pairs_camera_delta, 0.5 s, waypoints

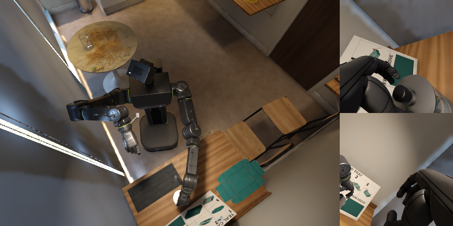R -154 181 845, 19 73 66, 38 56 -74, 15, tips 14 20 90, 14 59 92, 5 37 62, -8 34 55, -18 33 50. L 66 516 1049, 1 42 91, 33 -86 40, 56, tips 13 -5 104, 20 -73 105, 5 -74 105, -8 -34 55, -18 -33 49. Base. Camera 2205, 0 -42 -91

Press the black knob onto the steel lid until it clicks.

R: position x=+0 y=+0 z=+0 rotation rx=+0.0 ry=-0.1 rz=+0.0 grip=+1 thumb thumb_x=+0 thumb_y=+0 thumb_z=+0 index index_x=+0 index_y=-1 index_z=+0 middle middle_x=+0 middle_y=+0 middle_z=+0 little little_x=+0 little_y=+1 little_z=-1 | L: position x=+0 y=-22 z=-36 rotation rx=-1.9 ry=+0.0 rz=+0.0 grip=+1 thumb thumb_x=+0 thumb_y=+0 thumb_z=+0 index index_x=+0 index_y=+0 index_z=+0 middle middle_x=+0 middle_y=+0 middle_z=+0 ring ring_x=+0 ring_y=+1 ring_z=+0 little little_x=+1 little_y=+0 little_z=+1 | base forward=+0 left=+0 turn_left=+0.0
